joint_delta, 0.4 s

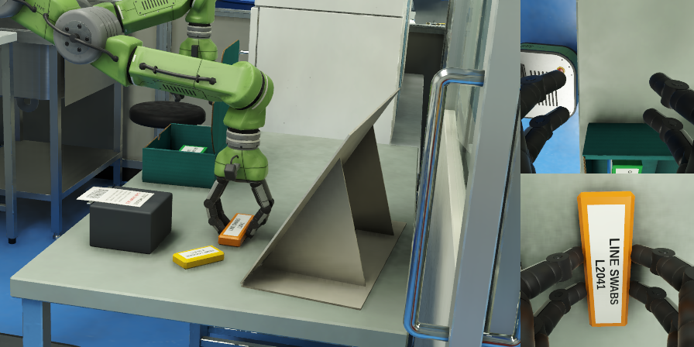R joints 4 39 15 31 148 102 -36, 644 -238 818, 0 0 -100, -100 -1 0, 35, tips 18 -25 146, 18 26 146, -18 26 146, -18 -26 146. L joints 28 -38 84 62 127 138 -77, 386 360 919, 0 0 -100, 100 6 0, 71, tips 18 43 146, 18 -43 147, -18 -43 147, -18 43 147. Torso joints 749. Base. Camera 954 -1628 1342, -19 94 -29, 98 21 6

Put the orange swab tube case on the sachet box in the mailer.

R498420659553403688415485t500508498i500488497m500488497r500511497 L500500500500500500500501t500500500i500500500m500500500r500500500 B500500500
